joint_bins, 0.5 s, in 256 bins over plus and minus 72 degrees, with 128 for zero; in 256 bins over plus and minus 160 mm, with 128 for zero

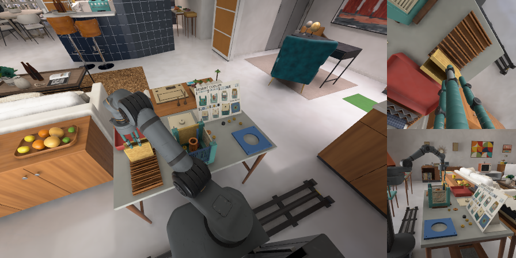R joints -27 1 49 72 -18 69 98, 609 277 192, 0 1 -100, -100 1 0, 41. Torso joints 821. Base. Camera 13 139 874, 62 -25 -74, -37 -93 0

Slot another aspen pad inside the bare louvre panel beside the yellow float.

128 128 131 129 130 122 130 82 128 128 128 128
